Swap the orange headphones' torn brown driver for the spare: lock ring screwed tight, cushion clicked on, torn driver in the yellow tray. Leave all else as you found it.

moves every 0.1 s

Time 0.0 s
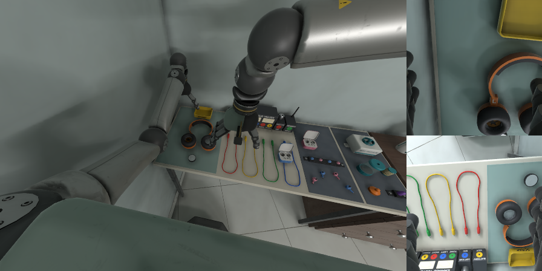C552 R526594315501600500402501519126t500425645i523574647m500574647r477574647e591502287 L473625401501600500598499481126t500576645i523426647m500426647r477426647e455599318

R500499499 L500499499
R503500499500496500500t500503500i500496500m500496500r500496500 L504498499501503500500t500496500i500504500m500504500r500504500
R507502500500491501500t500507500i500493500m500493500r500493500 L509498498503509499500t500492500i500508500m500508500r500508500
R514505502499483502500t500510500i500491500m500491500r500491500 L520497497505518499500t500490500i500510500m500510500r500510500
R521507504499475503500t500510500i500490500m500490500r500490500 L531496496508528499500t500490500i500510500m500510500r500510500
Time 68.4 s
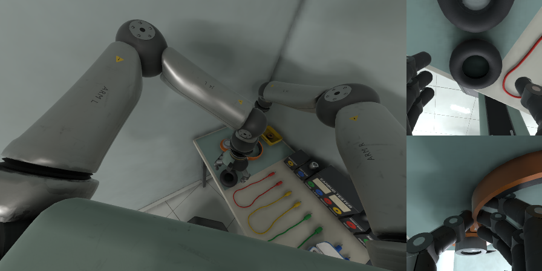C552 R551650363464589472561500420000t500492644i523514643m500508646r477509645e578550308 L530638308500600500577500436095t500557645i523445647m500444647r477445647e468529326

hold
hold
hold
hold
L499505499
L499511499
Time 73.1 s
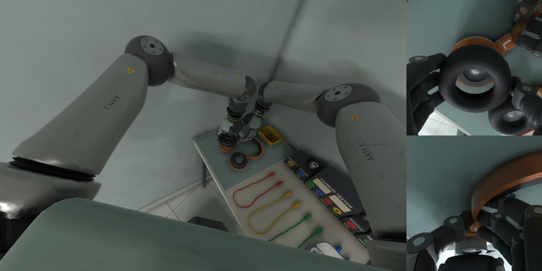C552 R551650362464589472561500420000t500491644i523513643m500508646r477509645e578550308 L533640351500600499594500467073t500546645i523462646m500456647r477462646e469535327

hold
hold
hold
L500500499
L500501499
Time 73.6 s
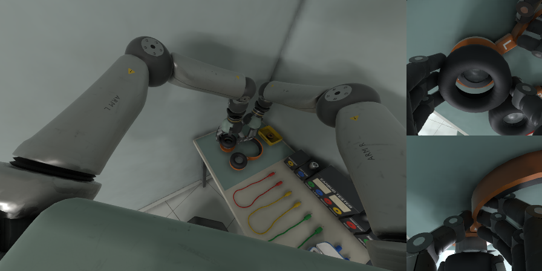C552 R551650363464589472561500420000t500491644i523513643m500508646r477509645e578550308 L533640351500600500594500467073t500546645i523462646m500456647r477462646e469535327

L500502499
L500503499
Rr500485494 L500505499
L500506499
L500505499
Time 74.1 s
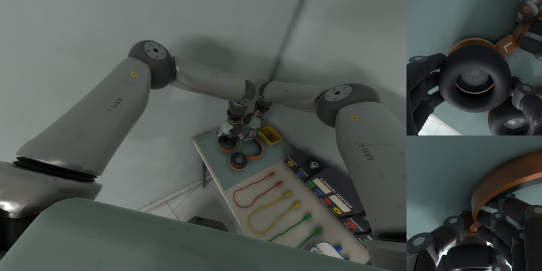C552 R551650363463589472561500420000t500491644i523513643m500508646r477509645e578550308 L533643351500600500594500467073t500546645i523462646m500456647r477462646e470537327

L499503499
hold
hold
hold
Rt500515493i500492496m500487494r500492497 L500501500
Rt500501500i500499500m500499500r500499500 L500504500
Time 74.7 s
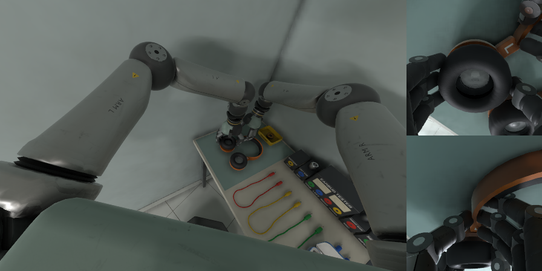C552 R551650363463589472561500420000t500491644i523513643m500508646r477509645e578550308 L533644351500600500594500467073t500546645i523462646m500456647r477462646e470538327

Rt500499500i500501500m500501500r500501500 L499507499
R500501499 L499509499
R501497499t500500499i500501499m500500499r500502500 L499510499
R502490500t500499500i500501500m500501500 L499511499
R503479502501500499500t500495499i500505500m500505499r500506500 L499514499m500526496
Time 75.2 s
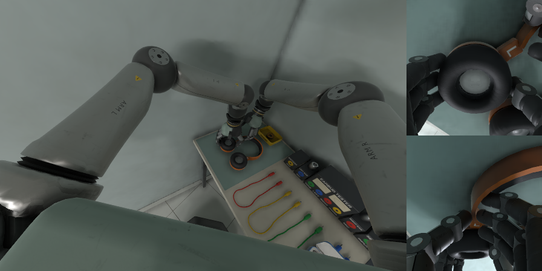C552 R552647363464589472561500421004t500488644i523516643m500510646r477511645e579549308 L533647352500600501594500467073t500546645i523462646m500456646r477462646e471540328

R506470504502500498500t500489500i500512502m500511500r500509501 L499516499
R509463507504500494500t500486500i500516502m500514500r500512501e502474498
R511461510507500491500t500488501i500513503m500512501r500511501e501474496 L499513499
R513461512509500487500i500507502e503474495 L499507499
R514463511510500486500i500502501e503475494 L499501499t500460490i500522496m500525497r500521496
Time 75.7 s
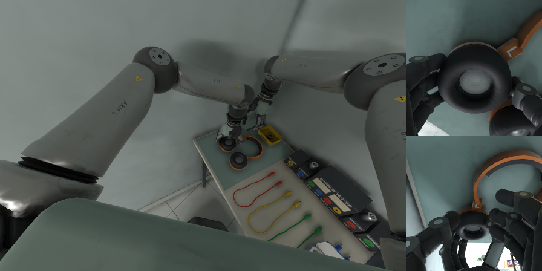C552 R558627368479596484561500420034t500474645i523532647m500525647r477525647e581535306 L533646352500600500594500467073t500546644i523462646m500456646r477462646e471540328

R511470507508500488500i500499500e502481495 L499496499
R506480503506500492500i500498500e500487497 L499492499
R502490500503500496500t500499500i500497500 L499492498
Ri500497500
Ri500497500
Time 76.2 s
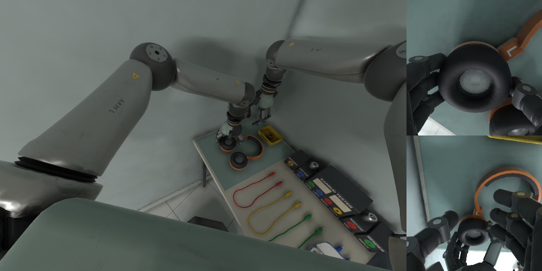C552 R561620369489599491561500420036t500473645i523530647m500526647r477526647e583528303 L533644351500600500594500467073t500546644i523462646m500456646r477462646e470538327

Ri500497500
Ri500497500
R499499499 L500501499
L500502499t500469494i500517497m500519498r500516497
L499503499t500489500i500506500m500507500r500506500
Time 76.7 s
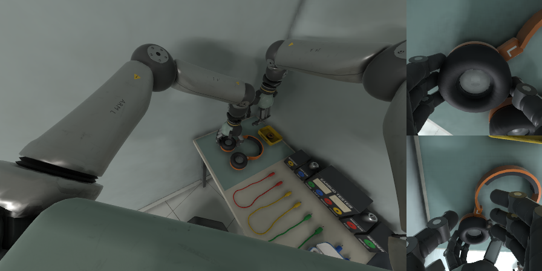C552 R561620370489599491561500421036t500473645i523526647m500526647r477526647e583528303 L533645351500600500594500467073t500547644i523462646m500456646r477462646e470539327

L499502499t500501500i500499500m500499500r500499500
L499501499
L499500499i500499500m500499500r500499500
Lt500500499
Lt500502500i500497500m500497500r500497500
Lt500506500i500491500m500493500r500491500
L499499499t500510501i500486500m500491500r500485500
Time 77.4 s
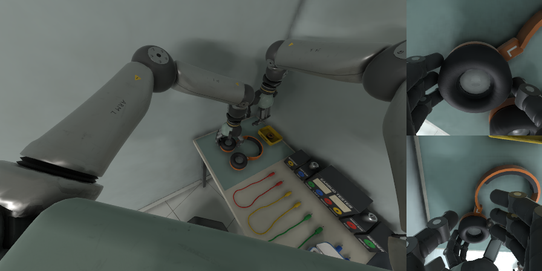C552 R561620370489599491561500421036t500473645i523526647m500526647r477526647e583528303 L533646351500600500594500467080t500550644i523458646m500452647r477459647e470540327

L499495499i500487500m500491500r500486500
L499489499t500505500i500492500m500495500r500492500
L499481498t500501500m500499500
L499474497
L498467494
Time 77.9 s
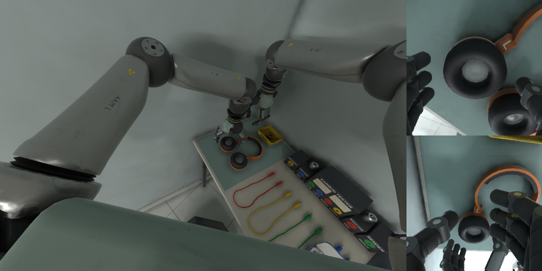C552 R561620370489599491561500421036t500473645i523526647m500526647r477526647e583528303 L533639351500600500594500467096t500558645i523444647m500444647r477445647e469535327

L497463490
L496462486
L495465485
L496474488
L497483492e499488496
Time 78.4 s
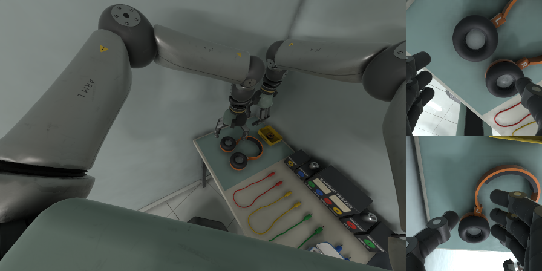C552 R561620370489599491561500420036t500473645i523526647m500526647r477526647e583528303 L531621345500600501594500467096t500558645i523444647m500444647r477445647e463523326

L499492496
hold
L499499499
L499499499
hold
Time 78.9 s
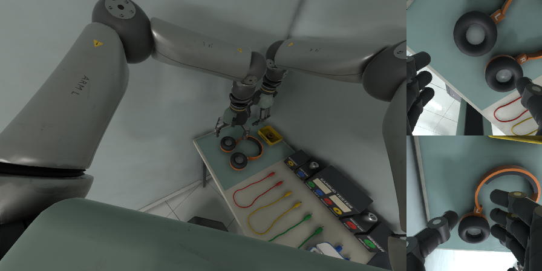C552 R561620370489599491561500421036t500473645i523526647m500526647r477526647e583528303 L531619344500600500594500467096t500558645i523444647m500444647r477445647e463521325

hold
hold
hold
hold
hold
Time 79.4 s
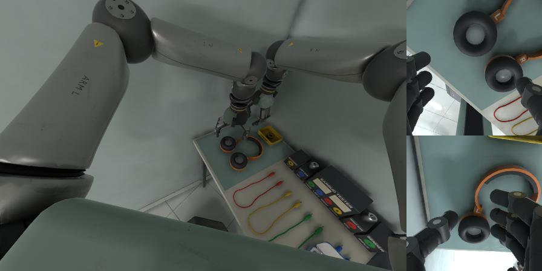C552 R561620370489599491561500421036t500473645i523526647m500526647r477526647e583528303 L531619344500600500594500467096t500558645i523444647m500444647r477445647e463521325

done
